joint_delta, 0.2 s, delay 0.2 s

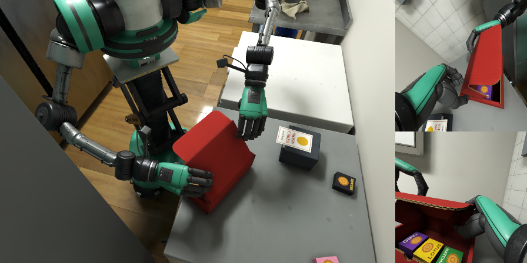R joints 35 40 -31 90 104 -27 -24, 610 -110 122, 27 75 -60, 79 19 59, 24, tips 15 27 124, 21 65 125, 4 66 125, -13 66 123, -27 65 109. L joints 109 44 -106 99 89 -39 18, 561 60 161, 5 -11 -99, -75 65 -11, 34, tips 15 -22 124, 21 -71 126, 4 -72 125, -13 -72 122, -28 -74 109. Torso joints 270. Base. Camera 846 -299 720, -50 35 -79, 57 82 0

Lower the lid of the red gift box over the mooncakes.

R499501499501499501503498t501501499i500500500m500499500r500497499l500499500 L482473489472518508447499t500501500i500500500m500501500r500500500l500500500 B500500500
